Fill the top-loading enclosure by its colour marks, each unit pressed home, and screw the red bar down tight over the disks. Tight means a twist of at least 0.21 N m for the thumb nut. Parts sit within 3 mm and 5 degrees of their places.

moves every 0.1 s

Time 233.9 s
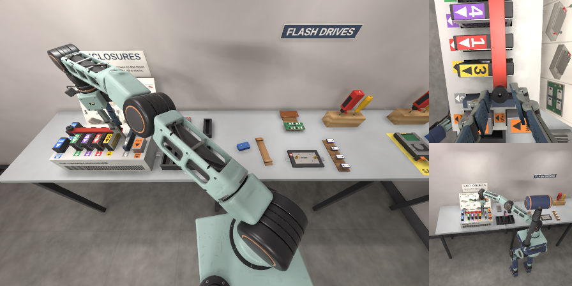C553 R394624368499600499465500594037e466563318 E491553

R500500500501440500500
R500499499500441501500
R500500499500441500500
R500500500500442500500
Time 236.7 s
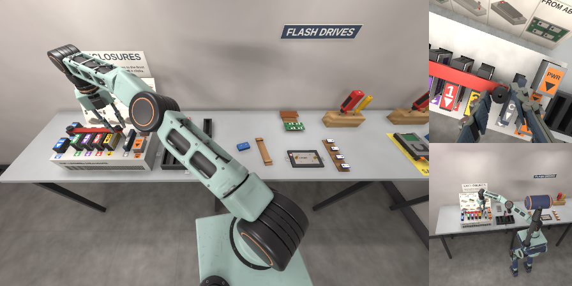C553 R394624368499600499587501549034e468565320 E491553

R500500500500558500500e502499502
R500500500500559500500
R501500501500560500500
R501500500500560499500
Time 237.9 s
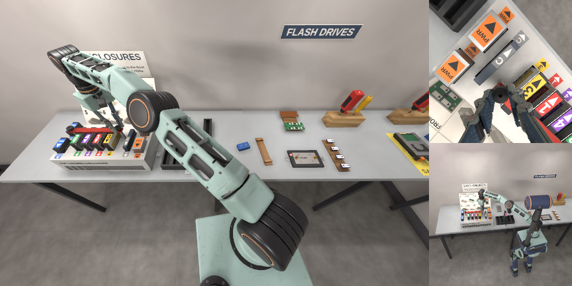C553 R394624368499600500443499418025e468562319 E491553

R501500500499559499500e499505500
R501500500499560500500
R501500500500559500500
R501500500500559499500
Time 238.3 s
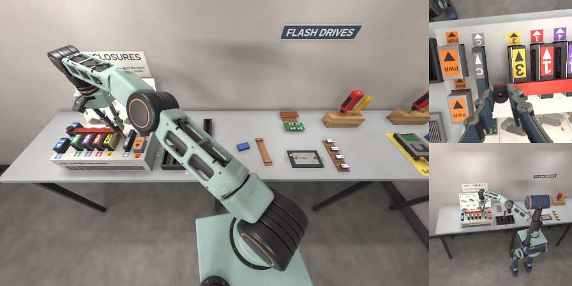C553 R394624368499600500400499493025e468562319 E491553

R501500500499560500500
R501500500500559500500
R501500500500559499500
R501500500500560499500
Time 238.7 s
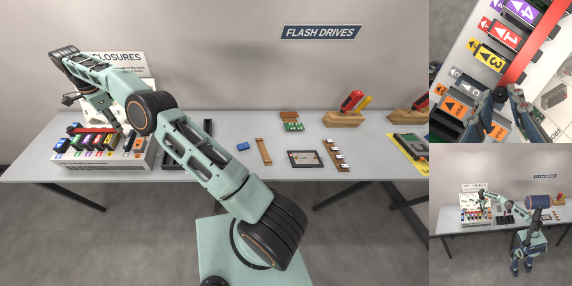C553 R394624368499600500433499574025e467562319 E491553

R501500500500559499500
R501500500500559499500
R501500500500559499500
R501500500499551499511
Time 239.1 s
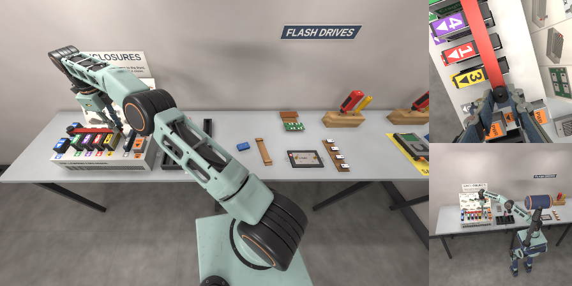C553 R394624368499600500514500599025e467561318 E491553

R501500500500509500500e500505503
R500500500500464500500
R500500499500444500500
R500501499500442500500
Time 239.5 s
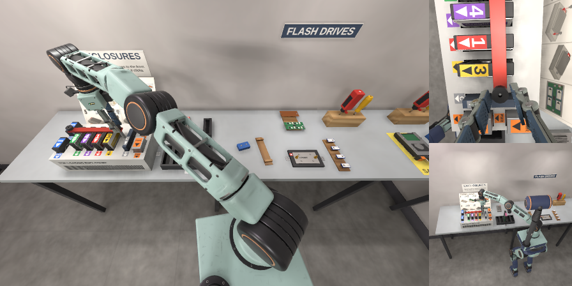C553 R394623368499600500465500594036e467562318 E491553

R500500500500441500500
R500500501500441500500
R500501500500441500500
R501500500500441500500
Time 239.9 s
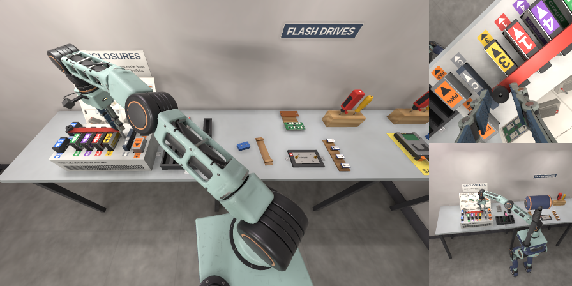C553 R394623368499600500405500532036e467563319 E491553

R500499500500440500500
R499500499500441500500
R500501499500442500500
R500500500499441501500
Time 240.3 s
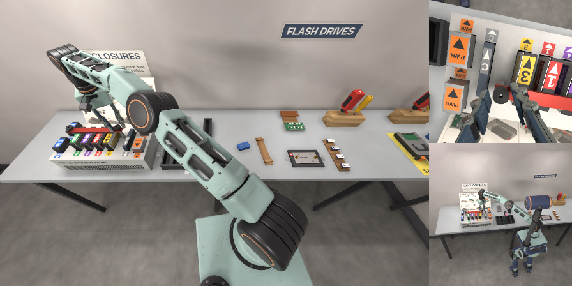C553 R394623368499600500417499445036e467562319 E491553

R500499501500441500500
R500500500500442500500
R500500499500441500500
R500500500500441500500
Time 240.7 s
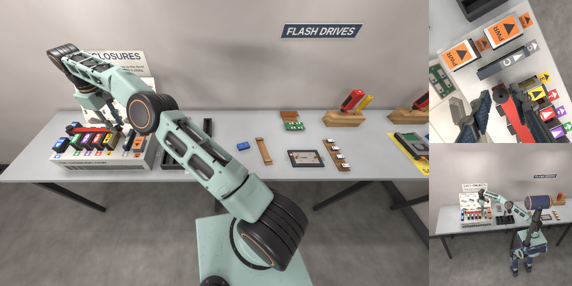C553 R394623368499600500490499401036e467563319 E491553

R500500500500441500500
R500500500500440501500
R500500500500440501500e505497506
R500500500500441500500
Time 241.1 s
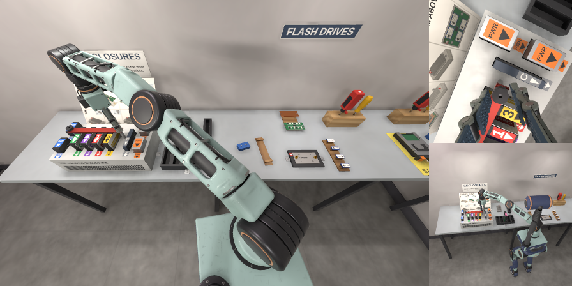C553 R394624368499600499572500431036e468564320 E491553

R500501500500442500500
R499501500500441500500
R500499500500442501500
R500500499500441501500
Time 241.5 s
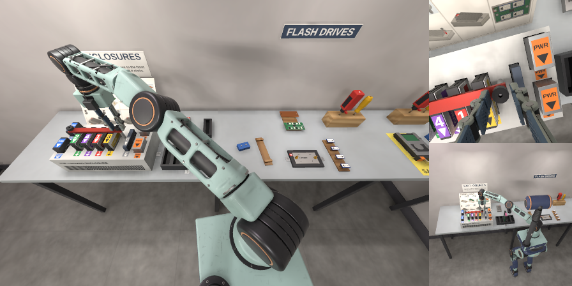C553 R394624367499600499599501513036e468565321 E491553

R501499501501441501500
R499499501501446500500
R499500500500466500500
hold
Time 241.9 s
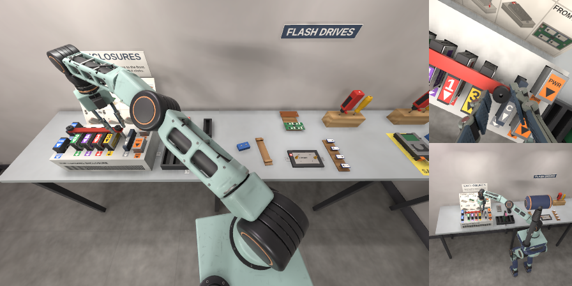C553 R394624368499600499572501569036e468565321 E491553

hold
hold
R500500500500525500464
R500500500500550500500
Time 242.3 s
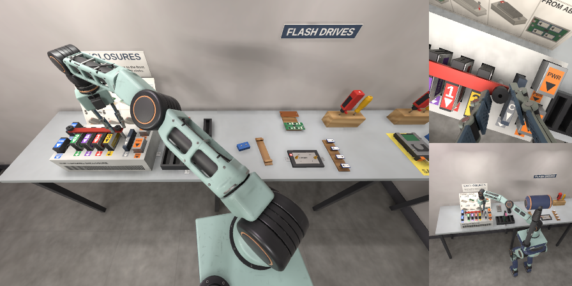C553 R394624368499600500588501548032e468564321 E491553

R500500500500558500500
R500500500500558499500
R501500500500559499500
R501500500500559499500
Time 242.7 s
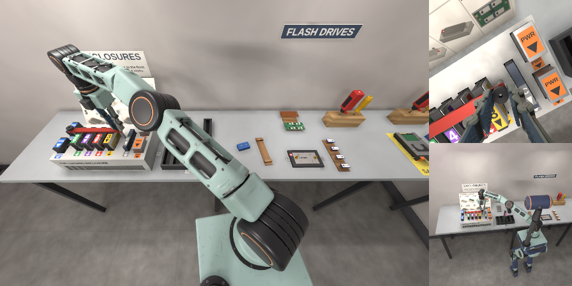C553 R394624368499600500593501463026e468564320 E491553

R501500500500559500500
R500500500500560500500e500500502
R500500500500559499500
R500500500499560500500
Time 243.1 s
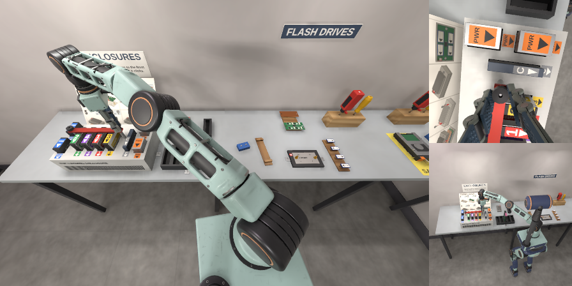C553 R394624368499600500529500404026e468564320 E491553

R501500500499559500500
R501500500500559500500
R500500500500558499500
R500500500499560499500
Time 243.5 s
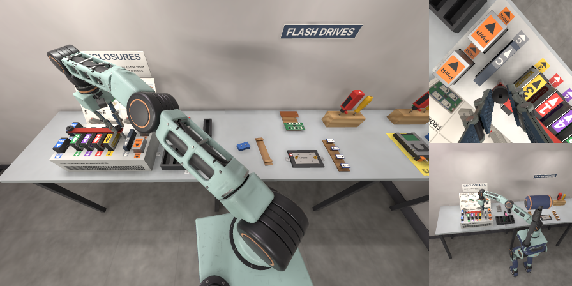C553 R394624368499600499443499418026e467563319 E491553

R501500500500559500500
R501500500500559500500
R501500500500559500500
R501500500500559499500
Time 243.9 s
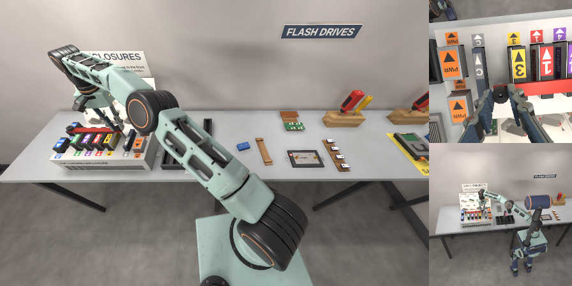C553 R394624368499600500400499494026e468562319 E491553

R501500500500559499500
R501500500500559499500
R501500500500558499500e500503501
R501501500500559499500
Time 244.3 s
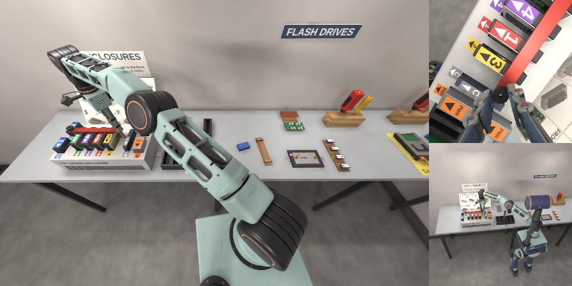C553 R394624368499600500433499574026e467562318 E491553

R501501501499559500500
R501501500499559500500
R501501500500559499500
R501500500500551499510
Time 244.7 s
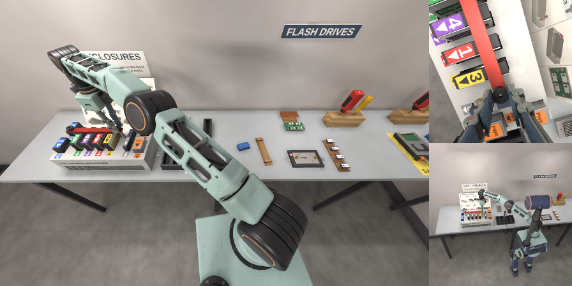C553 R394624368499600500514500599026e467562318 E491553

R501500500500508499500
R501500500500465500500
R499501499500445500500
R500500500500441500500
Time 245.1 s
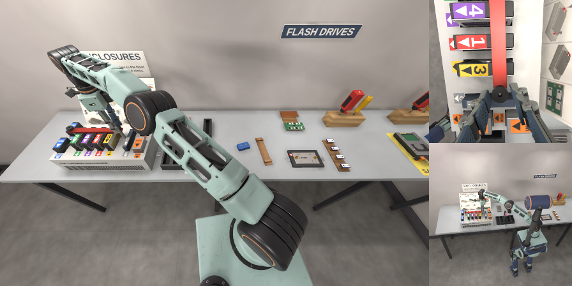C553 R394624368499600500465500594036e467562318 E491553

R500500500499441500500
R500500500500441500500
R500500500500441501500
R500499500500441501500
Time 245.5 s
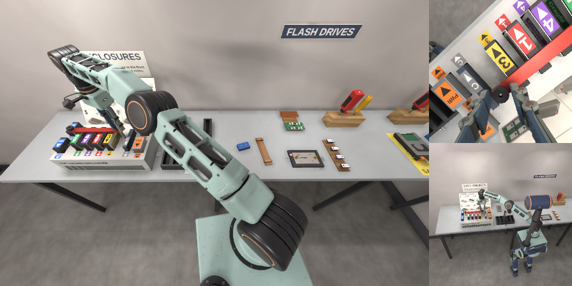C553 R394624368499600500405499531036e467562319 E491553

R500500500500441500500
R500501499500442500500
R500501499500441500500
R500500500500441500500
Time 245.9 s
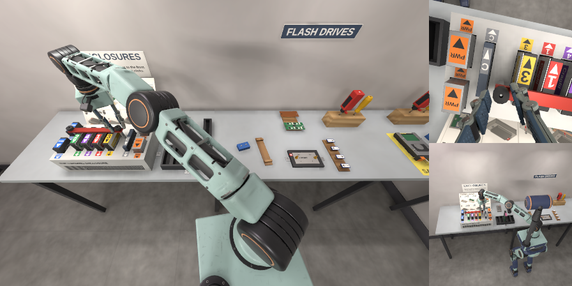C553 R394624368499600500416499445036e467562319 E491553

R500500500500441500500
R500500500500441500500
R500499501500442501500
R500500500500440500500
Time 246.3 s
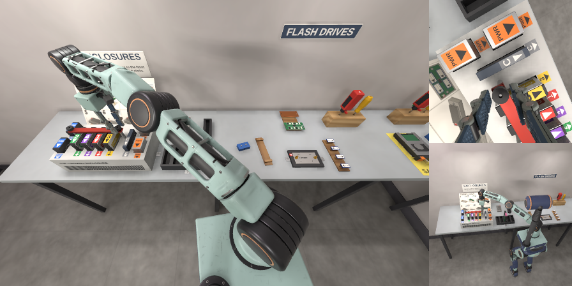C553 R394624368499600499490499401036e468563320 E491553

R500500500500440500500e503505504
R499500500500441500500
R500500501500441500500
R500500500500441501500
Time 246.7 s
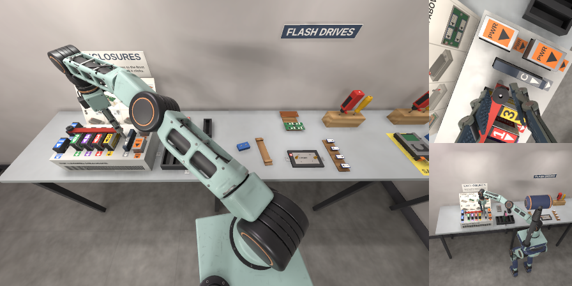C553 R394624368499600499572500431036e468565321 E491553

R500500499500441501500
R500499501500442500500
R499500500500441500500
R499501499500440501500
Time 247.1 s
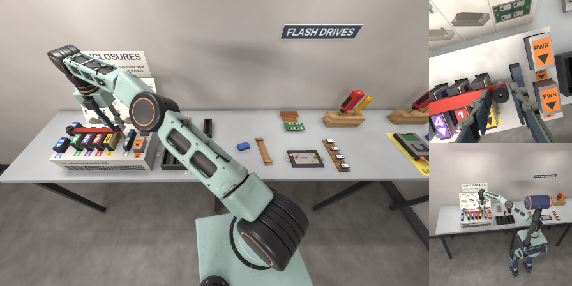C553 R394624368499600499599501513036e468565321 E491553

R501500500501442501500
R500499501501446500500
R499500500500466500500
R499501499500488500500
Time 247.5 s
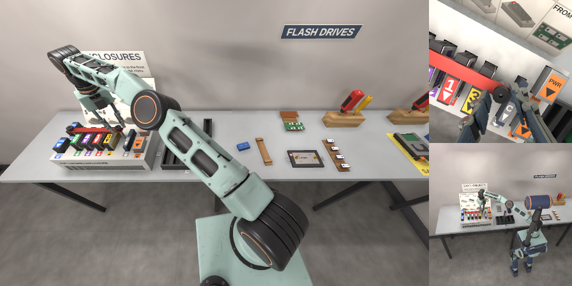C553 R394624368499600500572501569036e468565321 E491553

R501500501500498500500
hold
hold
R500500500500525500464
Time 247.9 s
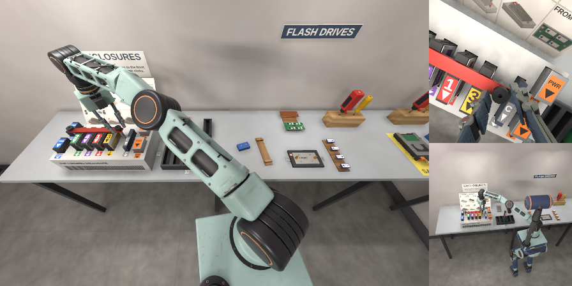C553 R394624368499600500575501566036e468565321 E491553

R500500500500549500500
R500499499500556500500
R500500500500558500500
R501500500500557500500
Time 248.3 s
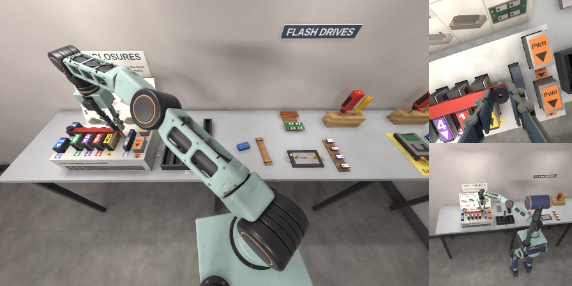C553 R394624368499600500599501485027e469563321 E491553

R501500500500557499500
R501500500499557499500
R501500500500558500500
R501500500500557499500
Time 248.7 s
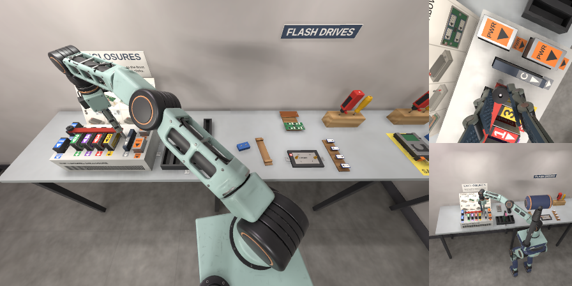C553 R394624368499600500553500415026e469562320 E491553

R501500500500556499500e498505500
R501500500500542500500
R501500500499527500500
R501500500499520500500
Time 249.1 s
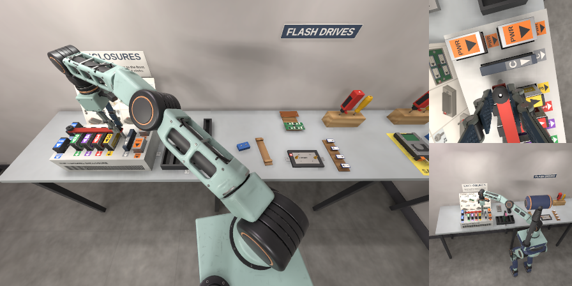C553 R394624368499600500499500400026e468563321 E491553

R501500500500520500500
R501500500500519500500
R501500500499521500500
R501500500499535499500
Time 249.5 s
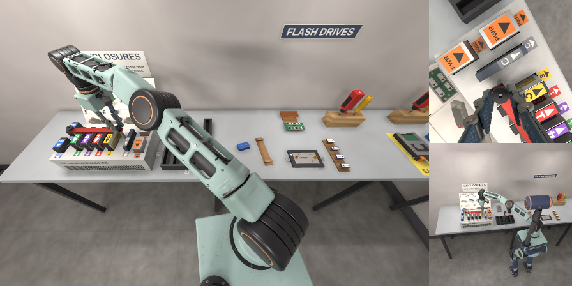C553 R394624368499600500466500406026e468562320 E491553

R501500500499549499500
R501500500500557500500
R501500500500557500500
R501500500500558500500
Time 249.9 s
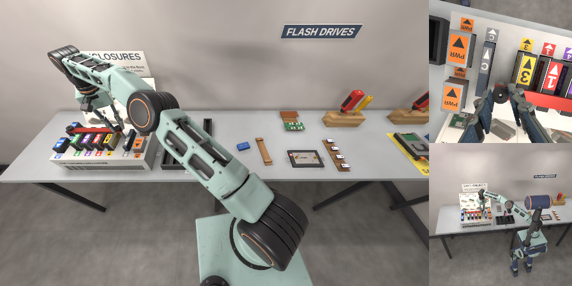C553 R394624368499600500407499464026e468562319 E491553

R501500500500555500500
R501500500500541500500
R501500500500526500500
R501500500499520500500
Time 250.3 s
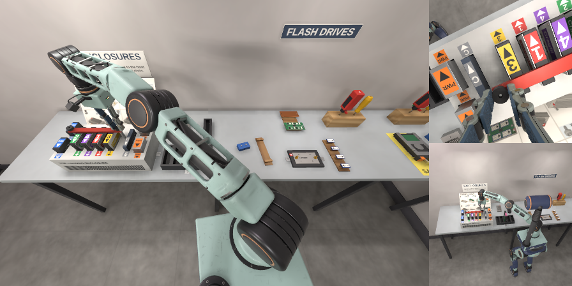C553 R394624368499600500402499519026e468561319 E491553

R501500500499519500500
R501500500500519499500
R501500500500522499500
R501500500500535499500
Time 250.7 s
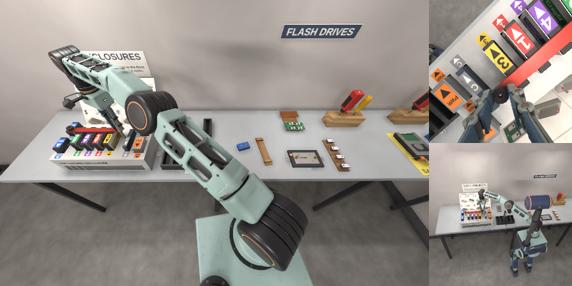C553 R394624368499600499414499551026e467562319 E491553

R501500500500547499500
R501500500500541499500
R501500500500529499500
R501500500500523499500
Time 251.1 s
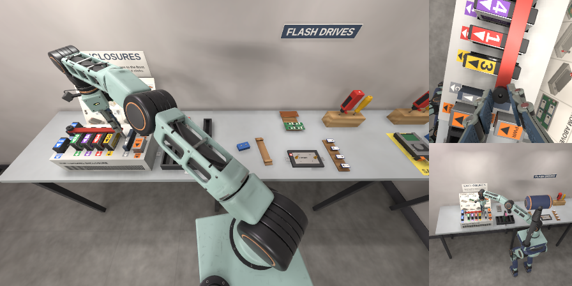C553 R394624368499600500454500589026e467561318 E491553

R501500500500522499500
R501500500500522500500
R501500500500522500500
R501500500499522499500
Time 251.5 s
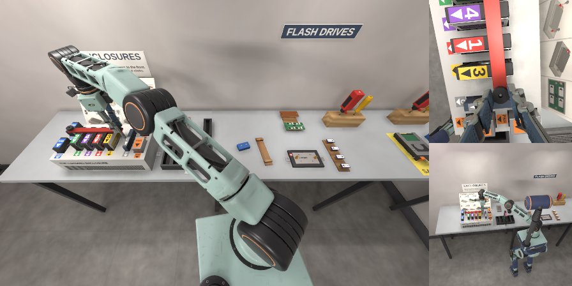C553 R394624368499600500486500599026e467561318 E491553

R501500500499522499500
R501500500500522500500
R501500500500521500500
R501500500500522500500
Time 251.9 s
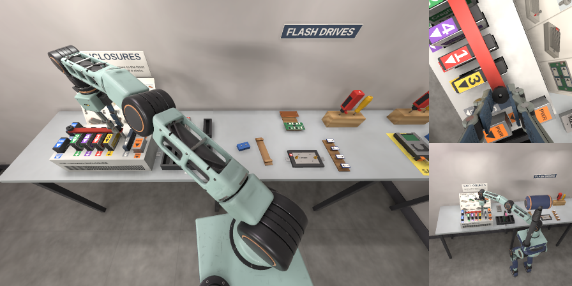C553 R394624368499600500519500598026e466561317 E491553

R501500500500520500500e501501504
R501500500500512500500
R501500500500504500500
hold
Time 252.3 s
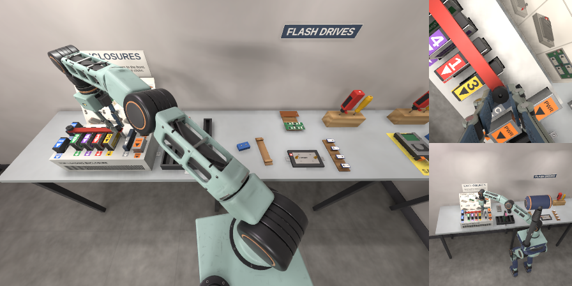C553 R394624368499600500535500594026e467561318 E491553

hold
R501500500500476500510
R501500500500452500509
R500500501500443500500
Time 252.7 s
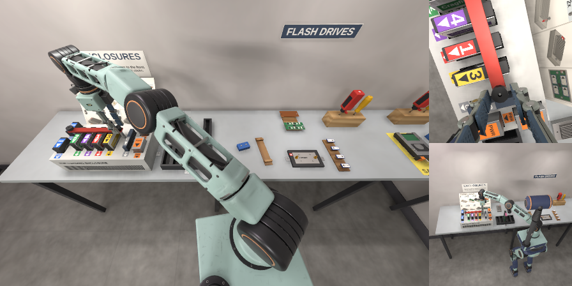C553 R394624368499600500489500599036e467561318 E491553

R499500500500443500500
R500500499500444500500
R501500499500444500500
R500500500500443500500
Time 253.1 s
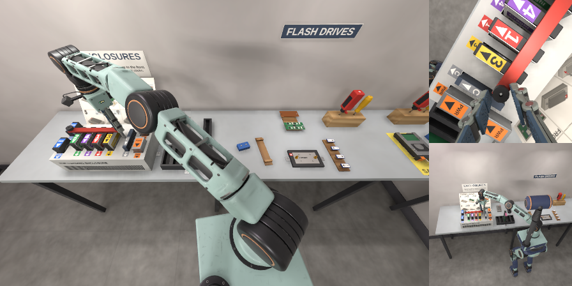C553 R394624368499600500417499556036e467562319 E491553

R499500500500443500500
R500501500500445500500
R500500500500443500500
R500500500500444500500
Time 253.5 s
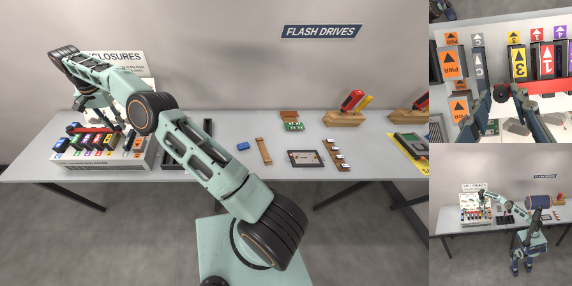C553 R394624368499600500403499474036e467563319 E491553

R500500499500444500500
R500500500500443500500
R500500500500443500500
R499500500499444500500
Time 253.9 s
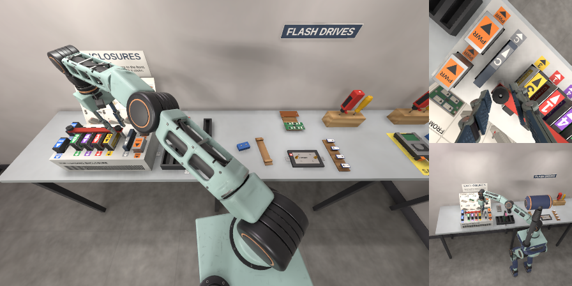C553 R394624368499600500457499410036e467563319 E491553

R500499500500443500500
R500500500500445501500
R501500500500445501500
R500500500500444500500
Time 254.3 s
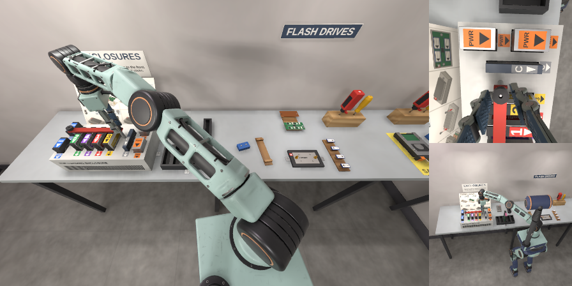C553 R394624368499600499540500408036e468563320 E491553

R499500500500447500500
R499500500500467500500
R501500500500489500500
hold
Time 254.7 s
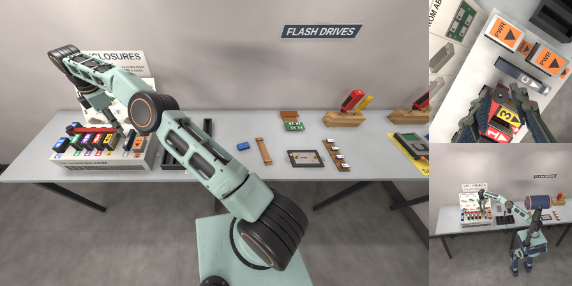C553 R394624368499600499573500431036e467564320 E491553

R500500500
hold
hold
R500500500500517500464e503499503
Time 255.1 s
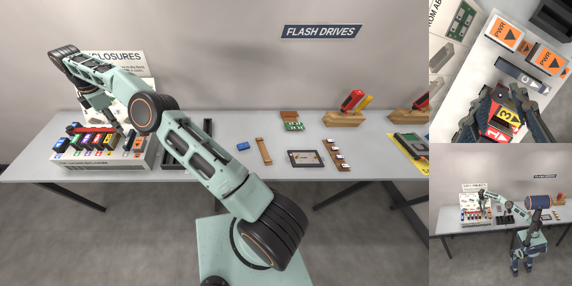C553 R394624368499600499570500429036e467564320 E491553

R500500500500533500500
R500500500500538500500
R500500500500536499500
R500500500500535499500
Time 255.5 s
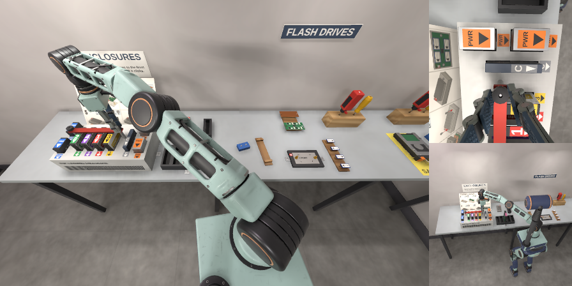C553 R394624368500600499522500402027e468564320 E491553

R500500500500535500500
R500500500500535500500
R500500500500535500500
R500500500500534500500
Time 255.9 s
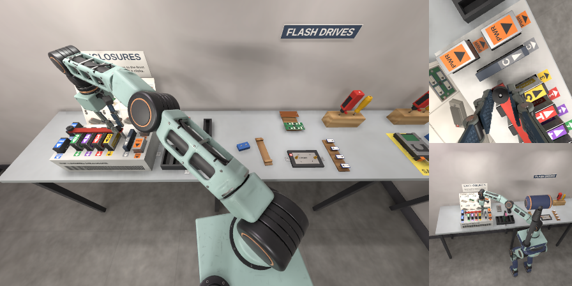C553 R394624368499600499469499405026e468563320 E491553

R500500500500534500500
R500500500500535500500
R500500500500535500500
R500500500500535499500
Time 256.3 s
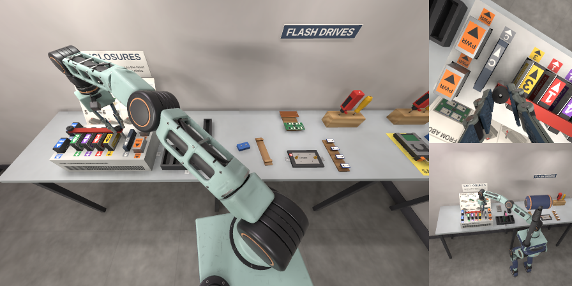C553 R394624368499600500425499433026e468562320 E491553

R500500500500533499500
R500500500500488500500
hold
hold
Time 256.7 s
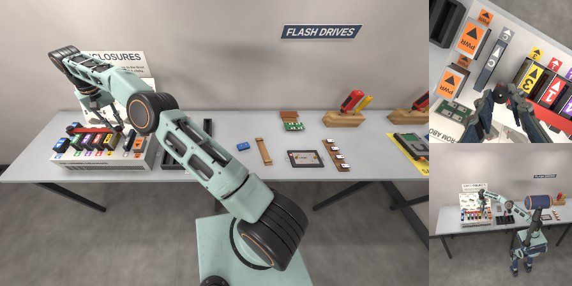C553 R394624367499600499428499430025e467563319 E491553

hold
hold
R500500500500509500500
R500500500500517500500
R500500500500521500500
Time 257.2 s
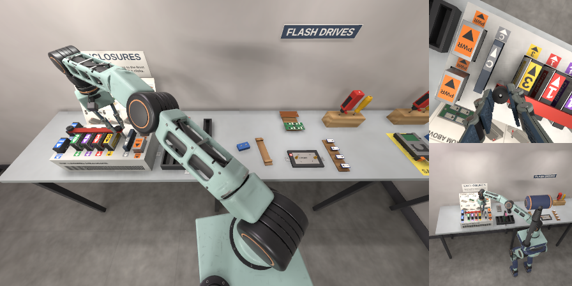C553 R394624367499600499421499439025e467563319 E491553

R500500500500520500500
R500500500500513500500
R500500500500506500500
hold
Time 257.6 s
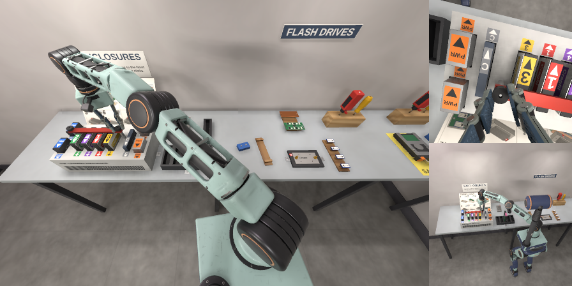C553 R394624367499600499412499453025e467562319 E491553

hold
R500500500500502500512
hold
R500500500500502500500
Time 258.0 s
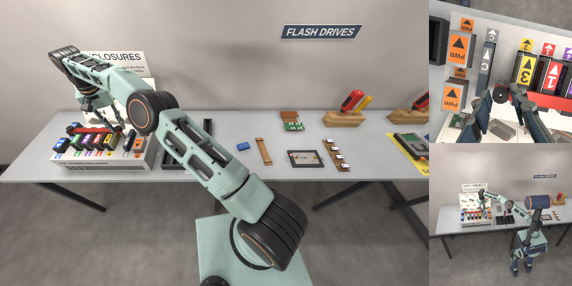C553 R394624368499600500411499454038e467562319 E491553

hold
R500495500
R500487500
R500479500
